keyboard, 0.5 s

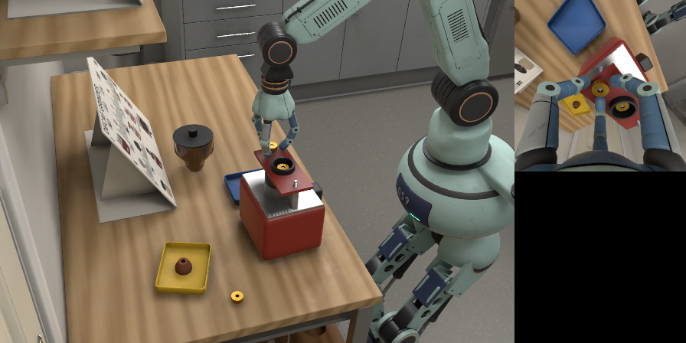R 51 785 1112, 0 100 0, 65 0 -76, 35, tips 0 -25 146, 22 12 147, -22 13 147. Base. Camera 1002, 1 61 79, 100 -2 0

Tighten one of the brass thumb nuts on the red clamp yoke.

> q39 x27 thumb 0 9 1 index -9 -5 0 middle 9 -6 0
